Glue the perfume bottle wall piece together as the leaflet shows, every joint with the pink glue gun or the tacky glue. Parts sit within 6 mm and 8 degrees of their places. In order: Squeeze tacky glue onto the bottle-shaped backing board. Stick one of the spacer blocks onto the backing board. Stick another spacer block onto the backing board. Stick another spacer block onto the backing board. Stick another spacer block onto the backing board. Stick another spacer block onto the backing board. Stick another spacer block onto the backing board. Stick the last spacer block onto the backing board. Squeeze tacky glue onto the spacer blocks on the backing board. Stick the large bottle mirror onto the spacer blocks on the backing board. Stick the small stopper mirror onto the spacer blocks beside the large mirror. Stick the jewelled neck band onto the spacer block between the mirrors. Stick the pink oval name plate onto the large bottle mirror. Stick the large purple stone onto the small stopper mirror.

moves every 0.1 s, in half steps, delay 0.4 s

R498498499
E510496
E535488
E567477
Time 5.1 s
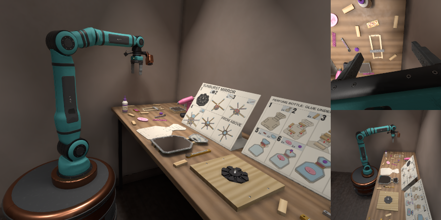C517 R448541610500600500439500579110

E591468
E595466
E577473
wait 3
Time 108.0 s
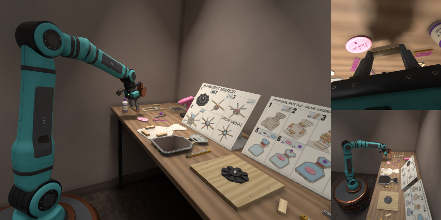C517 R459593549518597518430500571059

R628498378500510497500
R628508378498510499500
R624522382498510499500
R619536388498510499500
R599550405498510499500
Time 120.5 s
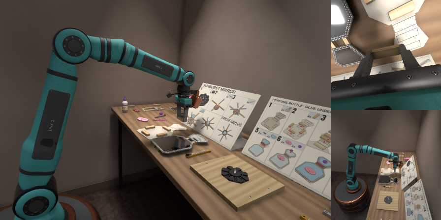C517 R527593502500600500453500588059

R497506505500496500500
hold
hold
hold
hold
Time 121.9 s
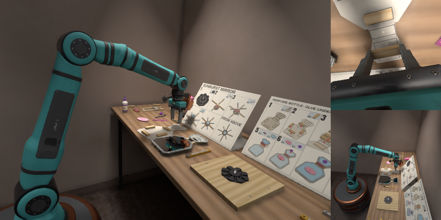C517 R523600512500600500441500581059

R498532499
hold
R498506499500500500515
hold
hold
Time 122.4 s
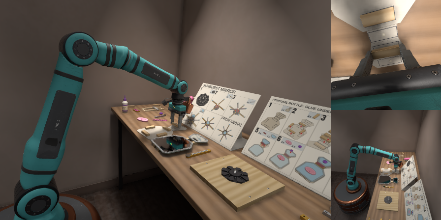C517 R523607511500600500441500581059

hold
hold
hold
R498484499
R499468502
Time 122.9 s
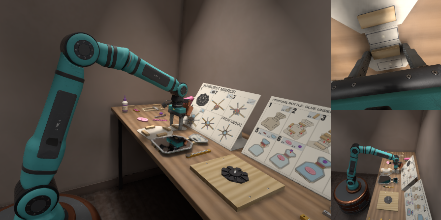C517 R523609511500600500441500581074

R494438518505496496500
R488416541507490493503
R476412581513484489500
R464422618514480488500
R457440649514480488500
R452454663515480489500
R449464669515480489500
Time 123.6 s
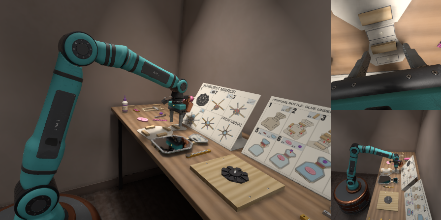C517 R522600515502600502439499579077

R448470670517480488500
R447474670517482489500
R448480671516482490503
R448486672516482491500
R448490672515482490500
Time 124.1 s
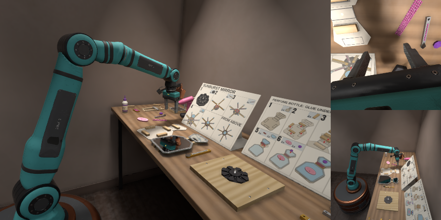C517 R514589544509599512429498570077

R448494672515482490500
R446496671515482491500
R447502671517482490500
R447506672516482489500
R448512671517480489500
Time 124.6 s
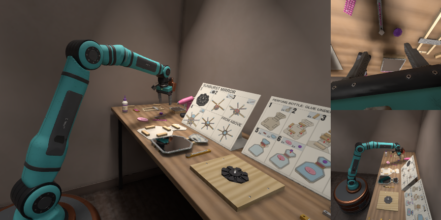C517 R504586578513596523420497560080

R448518670517480489500
R450530662519478489500
R454540649518480488500
R466548617517482489500
R476548580514484491500
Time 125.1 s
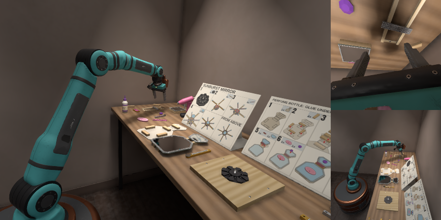C517 R494588612517593534413498550080

R488534542510490493500
hold
hold
hold
hold
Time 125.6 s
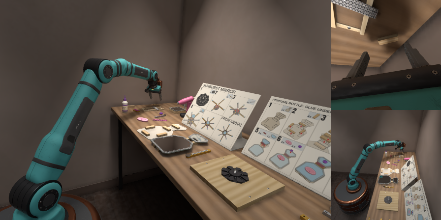C517 R486596637518588545408500538080

R504514505
R507530512500502500500
R512548519
R513552523500504500500
R511544522
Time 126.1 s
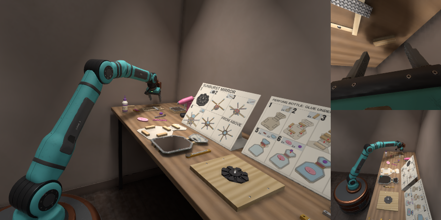C517 R486598638519586547407500537080

R509532516
R504516509
hold
hold
R499498498
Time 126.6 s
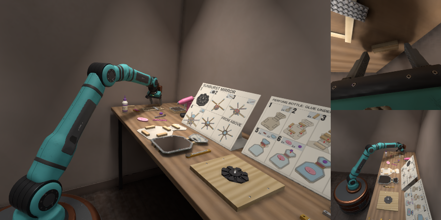C517 R488607643519587546408500539080

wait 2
R499496498500500500460
R499496498500500500460
R501496497500500500460
R500496496500500500460
R500496496500500500490
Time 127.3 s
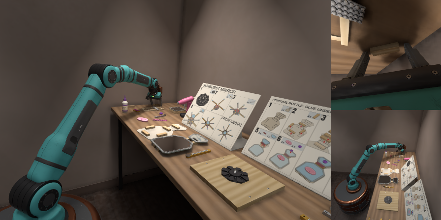C517 R488609643519587546408500539080

R498496496500500500490
R499490498500500500490
R499478498
R500458489502502499500
R501434471502506499500
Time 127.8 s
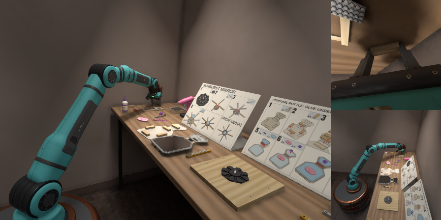C517 R488609643519587546408500539059

R500422437500510500500
R500422398501516502500
R501434366500518500500
R505446345500518500500
R509458336500518500500
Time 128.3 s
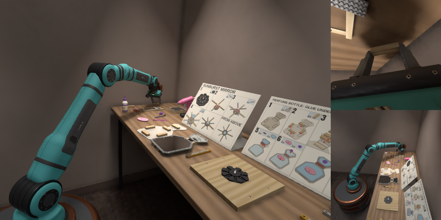C517 R488601640521586546409500541059

R512466332498516501500
R517472332498516501500
R524476330498516501500
R532480332498516501500
R538484332499518498500
